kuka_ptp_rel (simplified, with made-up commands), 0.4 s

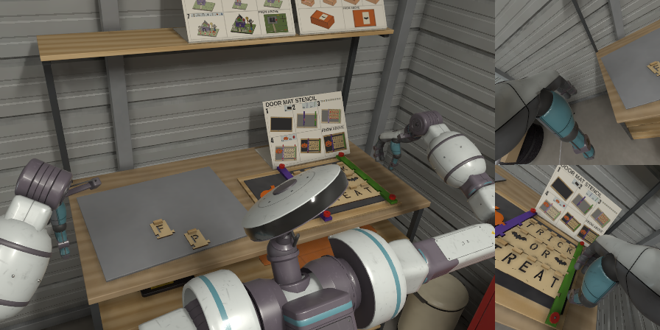R joints 133 98 -76 96 91 -73 -1, 591 -728 171, 0 -1 -100, 100 -3 0, 50, tips 21 23 153, 30 93 155, 6 93 155. L joints 26 85 62 130 89 -110 46, 455 476 303, 0 1 -100, -97 -26 0, 119, tips 21 14 152, 30 -130 154, 6 -130 154. Torso joints 288. Base. Camera -449 439 1021, 75 -40 -53, -44 -90 6

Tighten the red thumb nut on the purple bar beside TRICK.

END
